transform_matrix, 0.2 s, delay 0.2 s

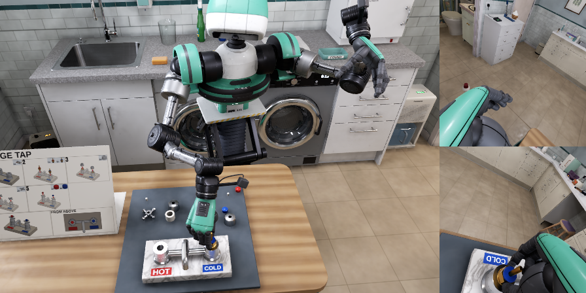R 652 -284 109, 4 7 -100, 84 -54 0, 9, tips 13 28 124, 18 62 125, 6 44 68, -10 40 60, -21 40 55. L 524 191 481, 43 -65 -63, -72 -67 19, 96, tips 15 12 123, 21 -106 124, 4 -106 125, -13 -107 122, -28 -104 102. Base. Camera 1210 -414 923, -75 22 -63, 28 96 -1
right matrix: 0.537 0.843 0.042 0.652 0.839 -0.539 0.073 -0.284 0.084 -0.004 -0.996 0.109; gripper: 0.009; thumb: 0.013 0.028 0.124; index: 0.018 0.062 0.125; middle: 0.006 0.044 0.068; ring: -0.010 0.040 0.060; little: -0.021 0.040 0.055
left matrix: 0.542 -0.721 0.431 0.524 -0.371 -0.666 -0.647 0.191 0.754 0.191 -0.629 0.481; gripper: 0.096; thumb: 0.015 0.012 0.123; index: 0.021 -0.106 0.124; middle: 0.004 -0.106 0.125; ring: -0.013 -0.107 0.122; little: -0.028 -0.104 0.102
base: 0.000 0.000 0.000

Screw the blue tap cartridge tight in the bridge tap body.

right matrix: 0.981 0.180 0.077 0.652 0.180 -0.984 0.010 -0.283 0.078 0.004 -0.997 0.107; gripper: 0.000; thumb: 0.020 0.057 0.113; index: 0.020 0.034 0.112; middle: 0.006 0.044 0.064; ring: -0.010 0.041 0.058; little: -0.021 0.040 0.053
left matrix: 0.542 -0.721 0.431 0.525 -0.371 -0.666 -0.647 0.191 0.754 0.191 -0.629 0.480
